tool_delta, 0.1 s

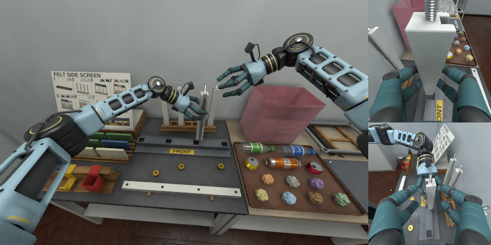R 145 226 442, -83 55 8, 10 0 100, 45, tips 19 -30 131, 19 31 131, -19 31 131, -19 -31 131. L 76 355 451, 83 56 4, 6 0 -100, 24, tips 19 20 129, 19 -19 130, -19 -20 130, -19 20 130. Base. Head 4 42. Camera 596, 0 68 73, 100 0 0

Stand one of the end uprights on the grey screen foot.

R504501505507500496501t500500500i500501500m500501500r500499500 L501506499493501506486t500481492i500531484m500531484r500468483 B500500500
